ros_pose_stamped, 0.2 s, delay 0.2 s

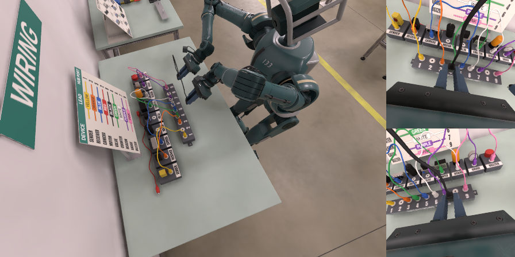R 500 -129 960, 76 17 -63, 22 -98 -1, 15. L 472 59 976, 71 15 -69, 20 -98 0, 15. Base. Camera 498 634 1740, -3 -47 -88, -99 14 -5
right_pose: {position: {x: 0.5005, y: -0.1294, z: 0.9602}, orientation: {x: -0.897, y: -0.097, z: -0.428, w: 0.050}}
right_gripper: {position: 0.0150}
left_pose: {position: {x: 0.4722, y: 0.0588, z: 0.9759}, orientation: {x: -0.914, y: -0.095, z: -0.393, w: 0.039}}
left_gripper: {position: 0.0149}
base: {forward: 0.0000, left: 0.0000, turn_left: 0.000}

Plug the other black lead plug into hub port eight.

right_pose: {position: {x: 0.5310, y: -0.1724, z: 0.9591}, orientation: {x: -0.895, y: -0.093, z: -0.434, w: 0.048}}
right_gripper: {position: 0.0000}
left_pose: {position: {x: 0.5374, y: 0.0166, z: 0.9758}, orientation: {x: -0.914, y: -0.093, z: -0.394, w: 0.036}}
left_gripper: {position: 0.0000}
base: {forward: 0.0000, left: 0.0002, turn_left: 0.000}
